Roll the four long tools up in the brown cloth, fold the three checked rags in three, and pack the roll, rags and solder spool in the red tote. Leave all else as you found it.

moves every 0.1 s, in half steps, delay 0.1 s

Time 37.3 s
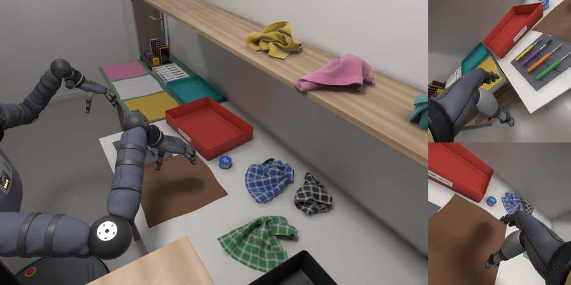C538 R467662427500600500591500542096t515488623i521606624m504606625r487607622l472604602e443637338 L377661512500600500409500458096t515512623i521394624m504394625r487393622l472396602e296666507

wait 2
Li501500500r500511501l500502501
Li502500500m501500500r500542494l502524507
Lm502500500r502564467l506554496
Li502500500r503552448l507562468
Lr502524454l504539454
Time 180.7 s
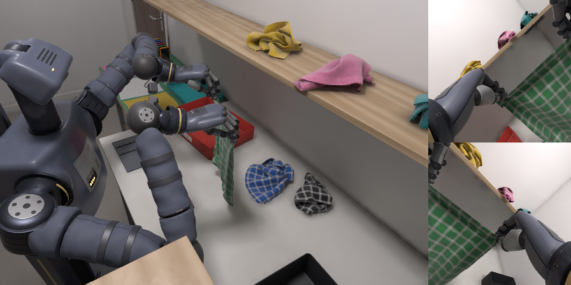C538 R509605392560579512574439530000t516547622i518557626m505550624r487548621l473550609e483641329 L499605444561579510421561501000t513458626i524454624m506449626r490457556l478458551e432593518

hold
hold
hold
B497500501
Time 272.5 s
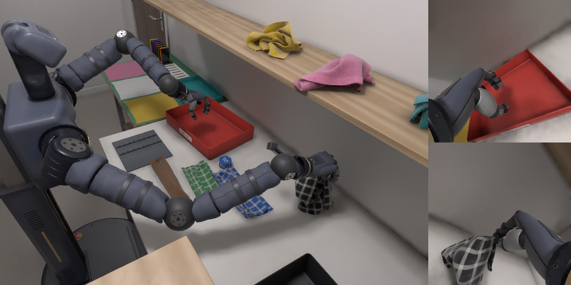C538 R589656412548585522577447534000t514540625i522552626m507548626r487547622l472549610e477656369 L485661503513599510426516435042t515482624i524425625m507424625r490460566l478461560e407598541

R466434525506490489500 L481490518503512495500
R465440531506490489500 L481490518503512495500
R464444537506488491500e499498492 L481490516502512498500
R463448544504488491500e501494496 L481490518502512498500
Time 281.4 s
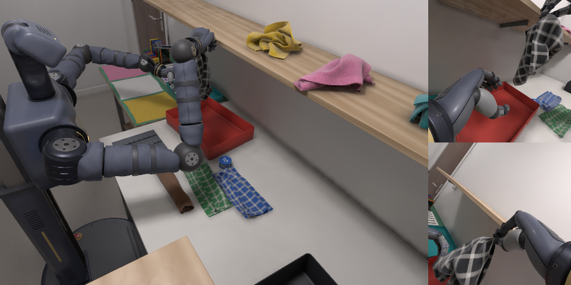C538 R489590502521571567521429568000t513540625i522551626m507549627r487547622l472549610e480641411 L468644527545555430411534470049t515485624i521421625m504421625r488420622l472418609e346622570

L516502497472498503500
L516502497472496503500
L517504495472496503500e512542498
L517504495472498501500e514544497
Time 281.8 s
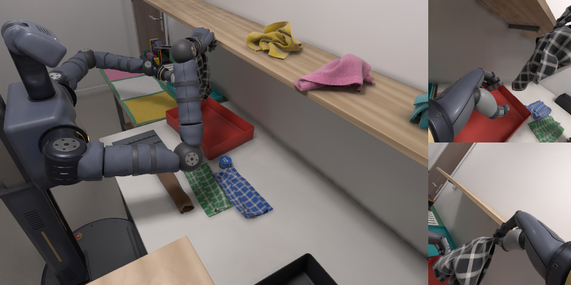C538 R489590502521571567521429568000t513540625i522551626m507549627r487547622l472549610e480641411 L471644526545540420411524462049t515485624i521421625m504421625r488420622l472418609e349628570

L515504495470498504500e513542495
L516502497470498504500e513542493
L515504495472498503500e513538493
L513504493474498503500e513540492
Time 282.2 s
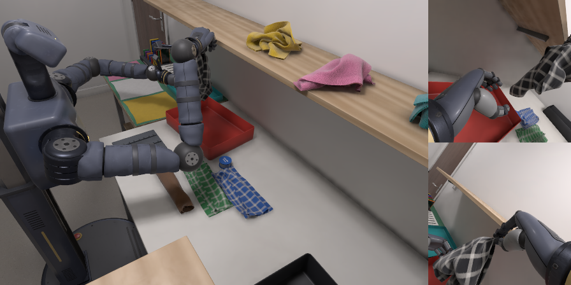C538 R489590502521571567521429568000t513540625i522551626m507549627r487547622l472549610e480641411 L475644525546522414411513456049t515485624i521421625m504421625r488420622l472418609e352638569

L513504495476496502500e511536492
L511502496480498502500e509530492
L509502496482498501500e509526492
L507502497486498503500e505518495
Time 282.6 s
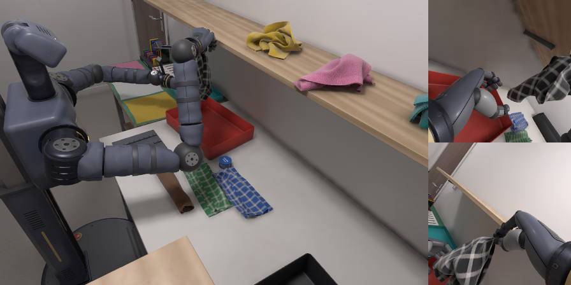C538 R489590502521571567521429568000t513540625i522551626m507549627r487547622l472549610e480641411 L478644524547508412412504453049t515485624i521421625m504421625r488420622l472418609e355646567

L504502497492498501500e503516495
L502498500496500499500e502510498
Le502502500
L500500500500500500500
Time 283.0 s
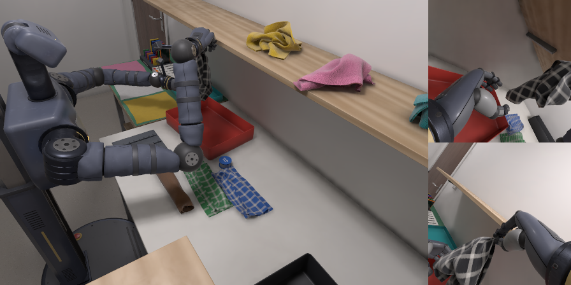C538 R489590502521571567521429568000t513540625i522551626m507549627r487547622l472549610e480641411 L479644524547503412412500453049t515485624i521421625m504421625r488420622l472418609e356649566

hold
Lt500497500i500502500m500502500r500503500l500504500
L503500495500502500500t500494500i500503500r500505500
L506500491500504500500t500498500i500501500r500502500
L509500484500506500500t501493500i500504500m500502500r500502500e517510495
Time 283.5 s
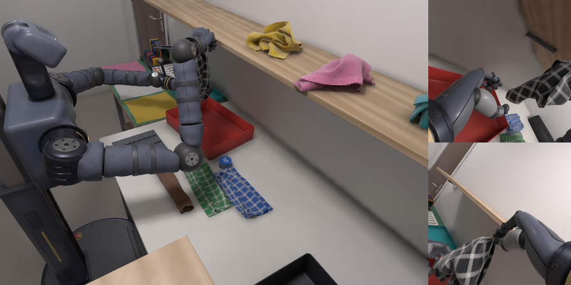C538 R489590502521571567521429568000t513540625i522551626m507549627r487547622l472549610e480641411 L479644523547503412412500453045t515483624i521422625m504422625r488422622l472421609e356649566

L512500479500508500500t501482497i500510499m500506499e521516492
L516500475500510500500t500498500i500501500m500501500e527516491
L520500474500510500500t499506500i500499500
L520500474500510500500m500498501
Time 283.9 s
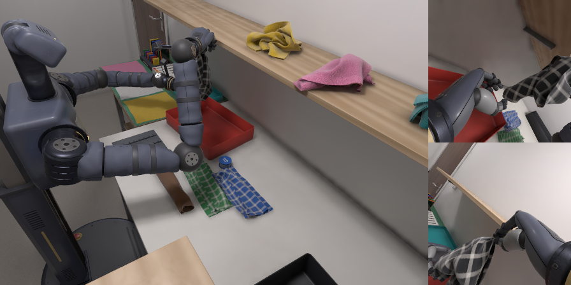C538 R489590502521571567521429568000t513540625i522551626m507549627r487547622l472549610e480641411 L481645519542503409409500458027t516471623i521429625m504427625r488424622l472422609e361652565

L516500475500510500500
L512498477500510500500i500499500
L511498484500508500500
L510500486
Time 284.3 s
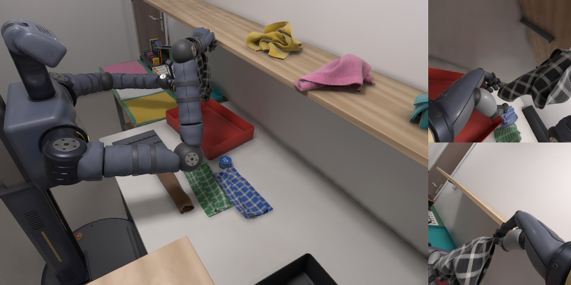C538 R489590502521571567521429568000t513540625i522551626m507549627r487547622l472549610e480641411 L485645514534503406406500466042t514482624i521425625m504424626r488424622l472422609e367654563

L506502491500502500500
L503500493500502500500
hold
hold
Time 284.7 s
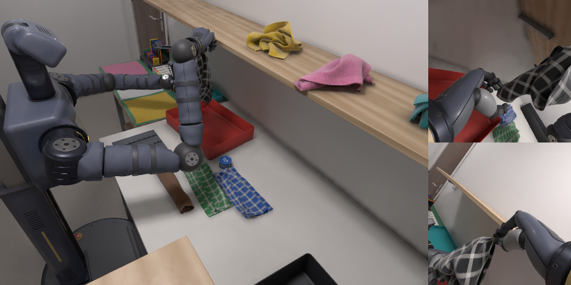C538 R489590502521571567521429568000t513540625i522551626m507549627r487547622l472549610e480641411 L486645511532503405405500468042t514482624i521425625m504425626r488424622l472422609e370655562

hold
Lt501496500i500504500m500506499r500505500l501506500
hold
Li500504500r500506500l500506500
Lt500496500i500504500m500504500r500506500l500505500
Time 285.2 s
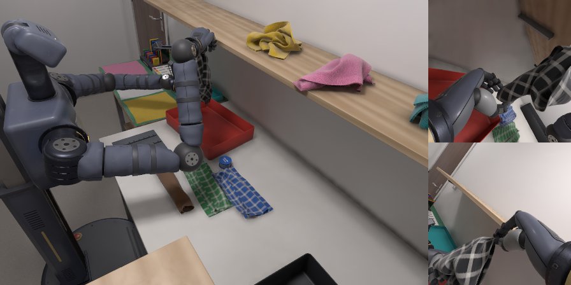C538 R489590502521571567521429568000t513540625i522551626m507549627r487547622l472549610e480641411 L486645511532503405405500468035t515479624i521428625m504430625r488428622l473427609e370654562

Li500504500m500504500r500506500l500505500
Li500504500m500504500r500506500l500505500
Lt500497500i500504500m500504500r500506500l500505500
Lt500497500i500504500m500504500r500506500l500505500
